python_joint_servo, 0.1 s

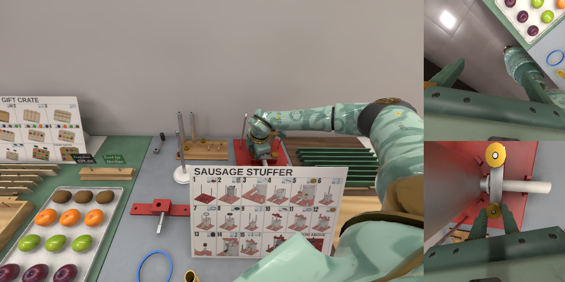R joints 72 66 -95 92 -136 77 118, 453 -448 74, 11 -17 -98, -96 24 -15, 28. L joints 135 96 -111 124 152 -139 83, 302 443 342, 0 0 -100, 0 -100 0, 110. Torso joints 404. Base. Camera 117 -41 625, 63 -36 -69, -49 -87 0
right.servo_j([1.250, 1.147, -1.651, 1.607, -2.368, 1.342, 2.055])
right.gripper.move(0.028)
left.servo_j([2.358, 1.671, -1.931, 2.161, 2.645, -2.425, 1.454])
left.gripper.move(0.110)
torso.move(0.404)
base.move(0.000, 0.000, 0.000)

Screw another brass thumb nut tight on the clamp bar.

right.servo_j([1.243, 1.155, -1.647, 1.619, -2.377, 1.339, 2.088])
right.gripper.move(0.019)
left.servo_j([2.358, 1.673, -1.929, 2.163, 2.647, -2.428, 1.458])
